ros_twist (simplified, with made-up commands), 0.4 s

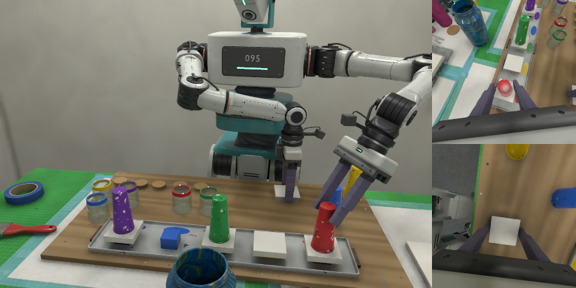R 278 147 30, -1 0 -100, 99 15 -1, 83. L 564 239 150, 25 -43 -87, -86 -50 1, 52. Base. Camera 1232 147 562, -90 -22 -37, -24 97 0

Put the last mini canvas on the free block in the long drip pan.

right_twist: {linear: {x: 0.002, y: -0.001, z: 0.020}, angular: {x: 0.00, y: 0.00, z: 0.00}}
right_gripper: {position: 0.070}
left_twist: {linear: {x: 0.000, y: 0.000, z: 0.012}, angular: {x: 0.00, y: 0.00, z: 0.00}}
left_gripper: {position: 0.052}
cmd_vel: {linear: {x: 0.000, y: 0.000}, angular: {z: 0.000}}
